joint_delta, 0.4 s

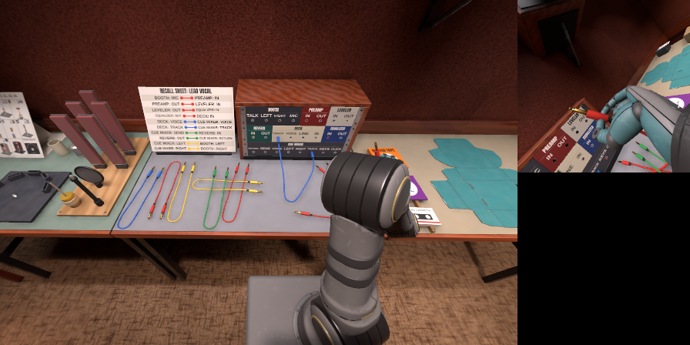R joints -26 24 -72 142 -30 -76 125, 458 -195 283, 91 42 2, 42 -91 0, 2, tips 13 28 90, 15 47 91, 5 38 52. Torso joints 561. Base. Head 0 49. Camera 18 158 711, 66 0 -75, 0 -100 0

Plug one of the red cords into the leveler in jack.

R286240418492774588269498t502511495i502490494m500500500
